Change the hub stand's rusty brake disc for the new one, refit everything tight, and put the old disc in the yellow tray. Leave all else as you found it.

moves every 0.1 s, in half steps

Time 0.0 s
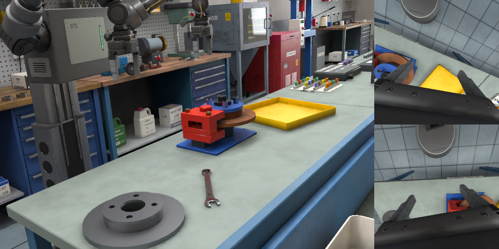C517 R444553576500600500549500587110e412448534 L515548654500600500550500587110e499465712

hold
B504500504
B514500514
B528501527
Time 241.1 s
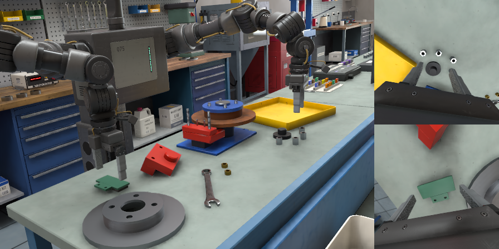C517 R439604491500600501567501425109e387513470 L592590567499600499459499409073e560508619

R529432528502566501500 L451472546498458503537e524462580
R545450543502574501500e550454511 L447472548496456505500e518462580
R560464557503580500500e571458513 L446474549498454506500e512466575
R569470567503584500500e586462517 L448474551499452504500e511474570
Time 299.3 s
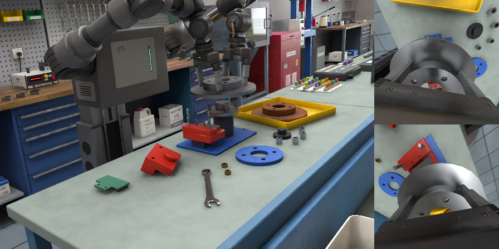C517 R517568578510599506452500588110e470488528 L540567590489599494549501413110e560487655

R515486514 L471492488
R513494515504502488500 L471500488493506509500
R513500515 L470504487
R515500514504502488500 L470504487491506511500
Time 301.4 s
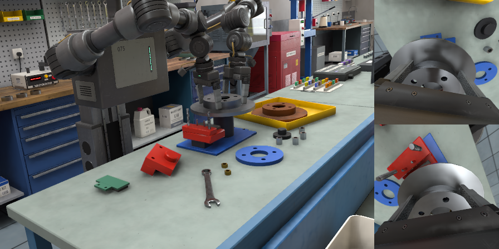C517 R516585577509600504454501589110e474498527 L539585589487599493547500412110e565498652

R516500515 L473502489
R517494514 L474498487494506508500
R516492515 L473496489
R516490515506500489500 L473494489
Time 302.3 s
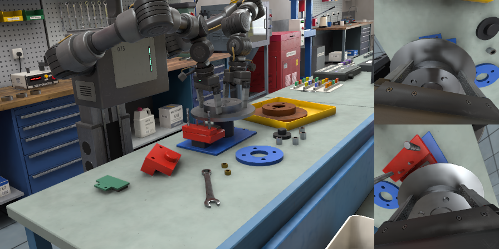C517 R516588577509600504454500589110e476501527 L539588589487599493547500412110e566501650

R516502515 L473504489e503508500
R516506515 L472510491
R516504515 L470508489
R516500515 L472504491
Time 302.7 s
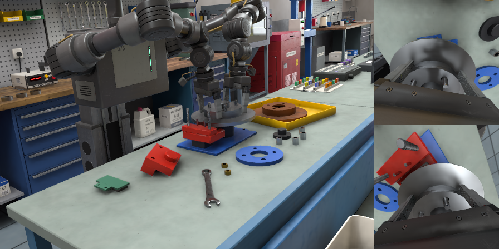C517 R516593577509600504454500589110e477505527 L539593589487599493547500412110e567503649

R516496515 L473498489
R516498515 L473502489
R512498514 L476502492
R509498512 L479502494
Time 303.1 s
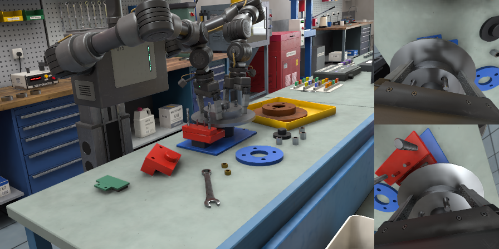C517 R516593577510599505454500589110e477505526 L539594589487599493547500412110e567504649

R499498507e493496489 L488502499
R490498503 L498502503
R487498500 L502502504
R487498497 L505502507
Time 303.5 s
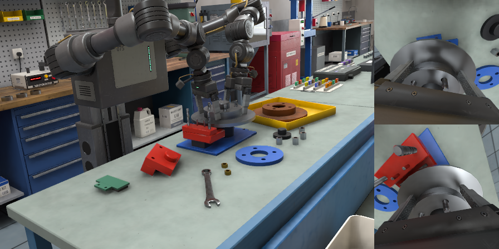C517 R515594577513599506454501589109e475505524 L540594589484598491546499411110e568505652

hold
R498498499
hold
hold
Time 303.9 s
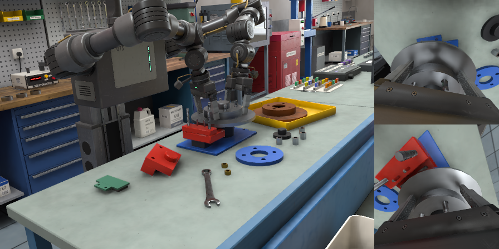C517 R514593577514599507454501589109e475505523 L540594590483598490545499411110e568506653

R500484500 L500482500
R500464500501500498500 L500462500501500498500
R498440499 L500438500
R499426494500496500500 L500424497501498498500e481448508
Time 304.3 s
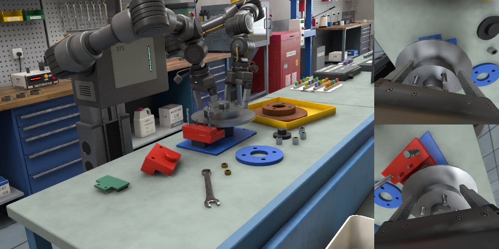C517 R514586577515599507454500589109e473500522 L540587590483598491545499411110e567501654

R504436478500488500500 L505434491502488497500
R510458462500482503500 L508458486502480497500
R516480447499474504500 L513480480505474497500
R522494439498470503500 L517492472505472497500
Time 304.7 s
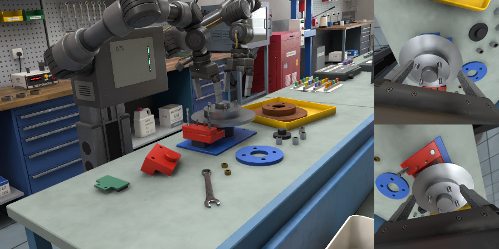C517 R516576569512599508443500582109e468494518 L542577588487599491557500418110e564494653

R528500425498472503500e482492481 L522496456504472495500
R533498412498478503500 L527498440504476495500
R537498404499486502500 L533498422502486497500
R539500401 L537500407e477498419
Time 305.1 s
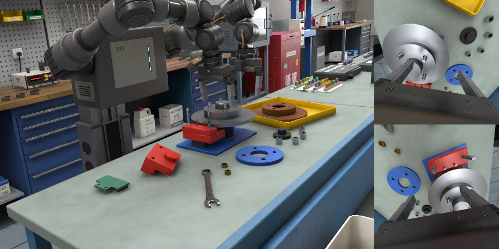C517 R523576551509599509430500571109e465494514 L548576575491599492570500428110e561494641

R540502400 L539502401e471500414
R540502404 L540502404e466506410
R533506419 L534506417
R529514434 L529514431
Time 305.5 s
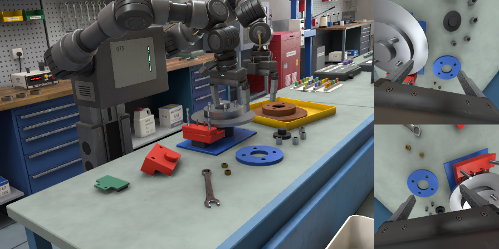C517 R532577531508599509430499571109e465496513 L556577555491599492570501429110e555495622

R527536440 L525534438
R523556444 L524556443
R521570450 L522572449
R518578461 L516580460
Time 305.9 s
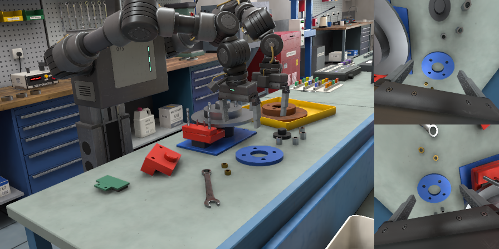C517 R537588519508599509430500571109e469505513 L561588543491599492570501429110e549505607

R509586479 L509586479
R502586494 L502588494
R499568502e507540495 L502570501
R500546503e504524498 L500546500
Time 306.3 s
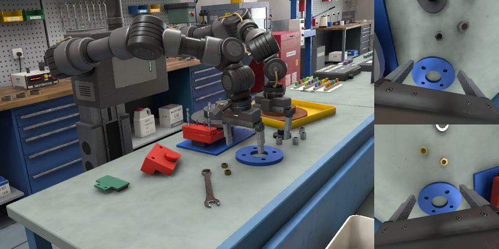C517 R538605516508599509430500571109e472517512 L563605540491599492570501428110e550517603

R499528502 L499528502
R498516499 L499518502
R500510500 L500510500
R500508500 L500506500
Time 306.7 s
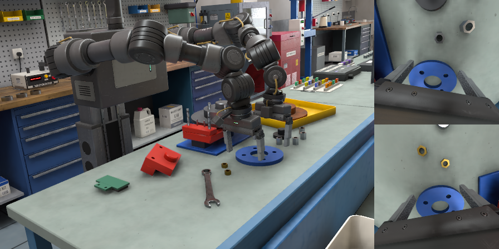C517 R538610516509599509430500571109e472520512 L563610540491599492570500428110e550520602

R499504502 L500504500
R499502502 L500504500
hold
hold
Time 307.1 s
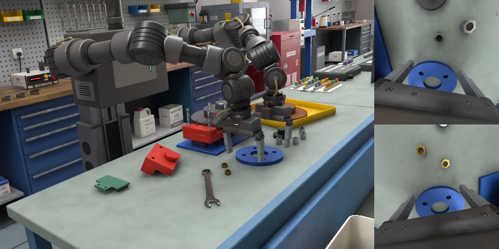C517 R538611516509599509430500571109e472520512 L563611540491599492570500428110e550521602

hold
R503510500 L500508500
R504520498 L503518500
R504524498 L503526500
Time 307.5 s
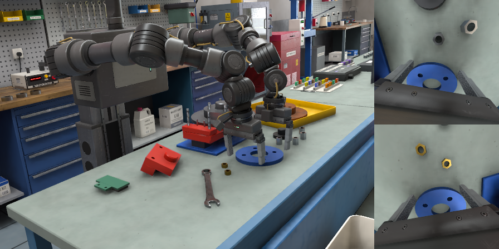C517 R539613516509599509430500571109e473522512 L563613540491599492570500428110e550522602

R501522498 L500524500
R503514502 L495512496
R505504507 L492502494
R508500509 L489500491
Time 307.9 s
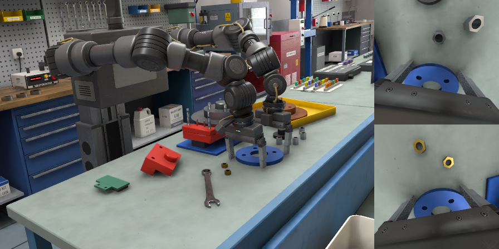C517 R540616517509599509430500571109e474524513 L562616539491599492570500428110e549525601

R508500509 L490500490
R508500509 L492500491
R510500510 L492500491
L491500493
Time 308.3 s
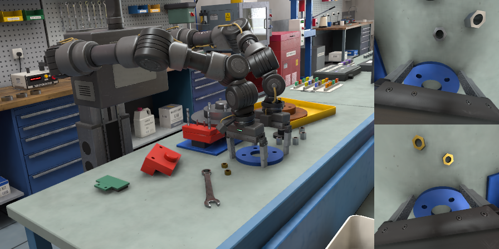C517 R541616517508599508430500571110e476525516 L561616538492599493570500429110e548525599

hold
hold
R507484511 L491484493
R507464511 L491466493
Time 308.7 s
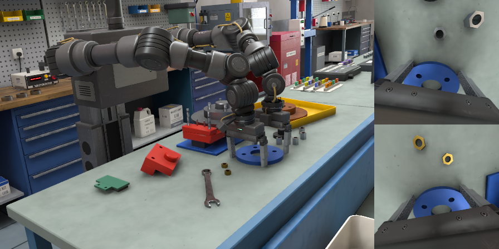C517 R541614517507599507430500571110e476524516 L562614538492599493570500429110e548524599

R507436513 L488436496e503452512
R504414518 L486414499e502438517
R502400520 L485400503e503430525
R502400524 L482400506
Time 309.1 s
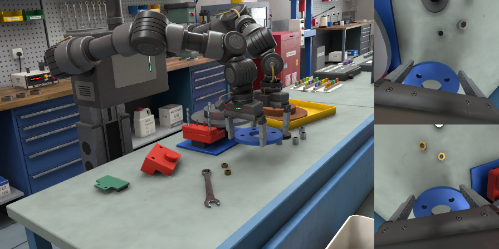C517 R540597519508599507430500571110e474514516 L561597539493599493570500429110e548513602

R498402532 L480404515
R494410543 L476412527
R491418554e478438506 L473420537
R486430560 L470432545
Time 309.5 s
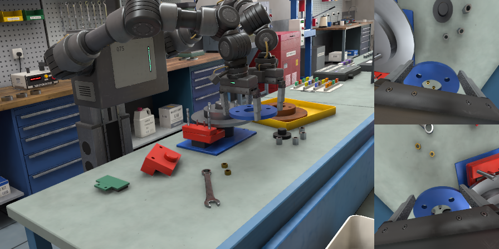C517 R537580526507599507430500571110e470500517 L558580547493600493570500429110e550499611

R481452569 L465454554
R480472578 L462474562
R476486586 L459486572e534482580
R474490594 L456490580496500505500e533486584
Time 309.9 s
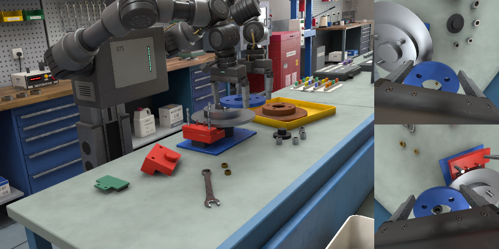C517 R531575542507599507430500571110e467494517 L551575562493599493571500429110e556494626

R471490599 L453490583e530492585
R470488601 L452490587e524496583
R471488599504496495500 L453492585e518496578
R470490596 L453494583
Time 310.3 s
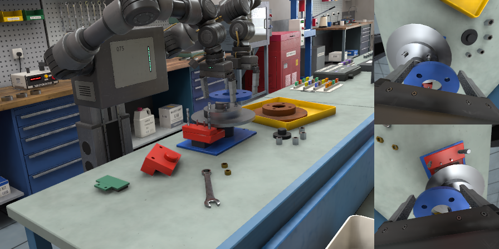C517 R523574561507599507430500571110e468493520 L543574582493599492571499430110e561492644

R475492587 L459494572
R481494574 L463496560499502504500
R490502548 L473504535
R499510527 L482510514
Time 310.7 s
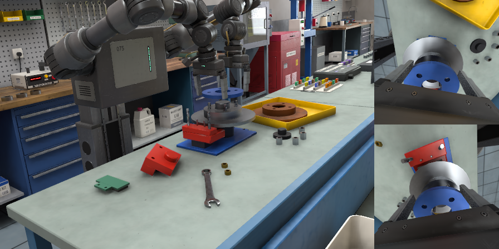C517 R518575573507599507429500571110e470493524 L538575594493599492572499431110e563492655

R505514514 L488514499
R507512508 L489514494
R505508509 L489510494
R505504509 L491504495
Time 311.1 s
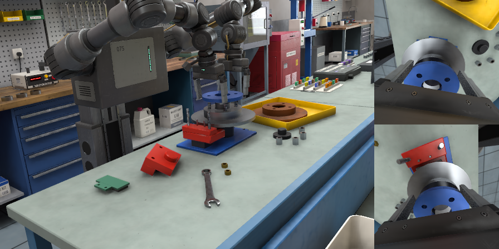C517 R518578573507599508429500571110e471495524 L538578594493599493572500431110e564494655

L491502495
R507498508
R507498508 L491500493
hold
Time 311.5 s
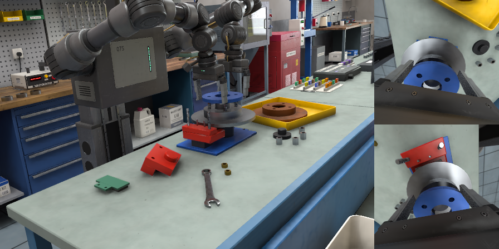C517 R518579573507599508429500571110e472495524 L538579594493599493572500430110e564495655

hold
hold
R505500509504496495500 L489502494498502503500
R505506507 L487506495498500503500
R505510507e500504497 L488510493
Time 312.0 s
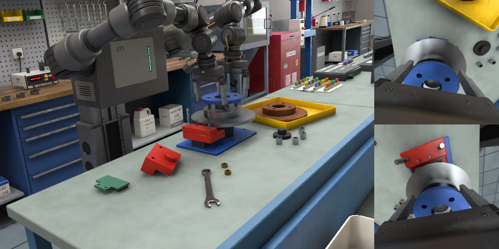C517 R517580573507599508428499570110e472496523 L538580594493600493573500431110e565495654

R507512508 L489512494
R507510511504498495500 L491512495
R507508511 L491510495
R505504509504498495500
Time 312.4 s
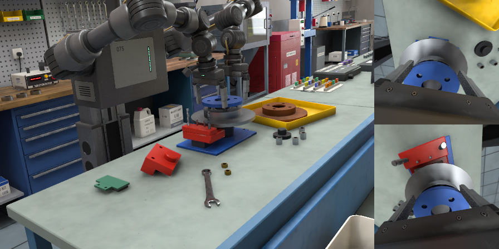C517 R517583573507599508428500570110e472497523 L538583594493600493573500431110e565497654

R507502511
L491498495
hold
R507496511 L491500495
R507506511 L491508495
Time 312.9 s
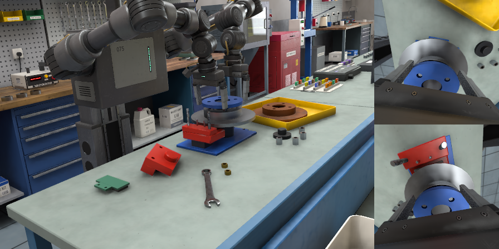C517 R517583573507599508428500570110e472498523 L538583594493599493573500432110e565498654

R507516511 L491516495
R507518511 L491520495e502510491
R505514509 L491516495
R501506506 L494506501
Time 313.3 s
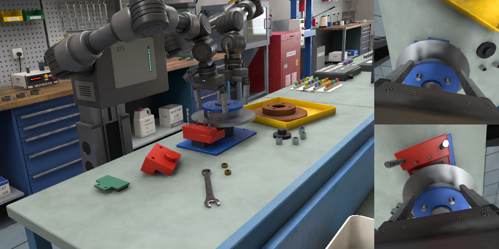C517 R518587573507599508428500570110e473501523 L538587594493600493573500431110e566499653

R494500501 L501502506
R491500495 L506502512499502502500
R487500490 L509500515
L507498508
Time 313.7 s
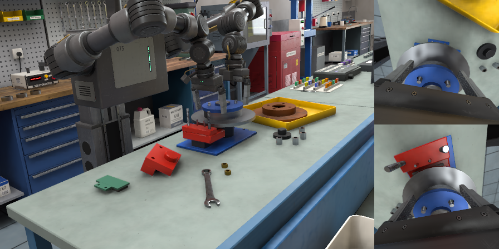C517 R516587572509599510428500569109e472501520 L539587596492599492572500431110e567501656

hold
hold
hold
R498484499 L500484503
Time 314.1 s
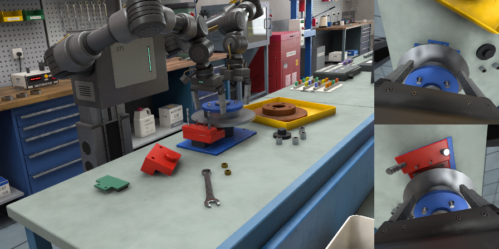C517 R516587571509599510428500569109e472501519 L539587596492599492572500431110e567501656

R494466495 L503466505
R485452486 L510454516501500498500
R474450475 L519454530502500497500
R458464457499500502500e458466462 L536468551505500497500e487468553
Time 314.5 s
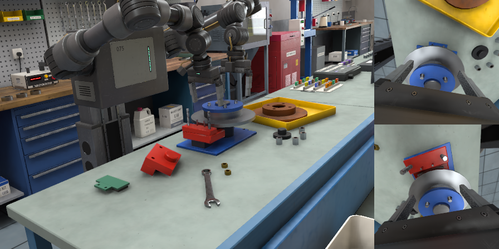C517 R513578568509599510428500569109e467495516 L542579599493599492572500431110e565496662

R443480440498498503500 L548488568508500493500e486472560
R433494430498498503500 L551512571508500493500e494496556
R425498424498498503500 L548530568508500493500
R423502420498498503500 L536536548508500493500
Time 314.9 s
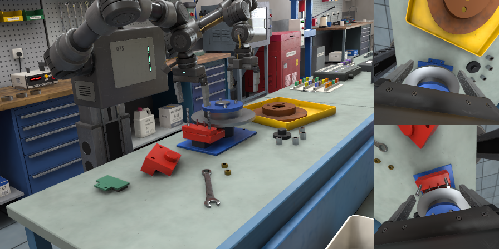C517 R499576554508599508427500568109e454492503 L552580614497600497572500431110e564495674

R425506421498498503500 L519532528
R425514421498500503500 L507518511502500497500
R422520421498500503500e423510445
R425524424496498502500
